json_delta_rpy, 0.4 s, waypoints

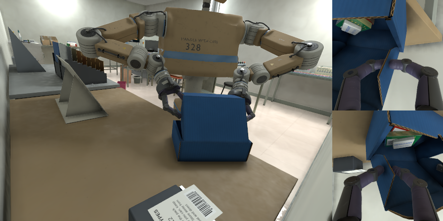R 410 -166 128, 70 38 -60, -37 92 14, 13, tips 0 -15 146, 0 14 147. L 434 35 113, 76 -38 -54, 31 93 -22, 0, tips 0 10 128, 0 -6 131. Base. Camera 928 -316 352, -91 16 -38, 14 99 8

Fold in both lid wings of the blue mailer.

{"right": {"position": {"x": -25.3, "y": -28.3, "z": 19.7}, "rotation": {"roll": -8.7, "pitch": 7.5, "yaw": 21.5}, "grip": 0.46, "thumb": {"thumb_x": 0.0, "thumb_y": -22.5, "thumb_z": -0.1}, "index": {"index_x": 0.0, "index_y": 20.5, "index_z": -0.3}}, "left": {"position": {"x": -1.2, "y": -2.0, "z": -1.4}, "rotation": {"roll": 0.1, "pitch": 0.1, "yaw": -0.6}, "thumb": {"thumb_x": 0.0, "thumb_y": -9.1, "thumb_z": -3.3}, "index": {"index_x": 0.0, "index_y": 19.8, "index_z": -17.9}}}
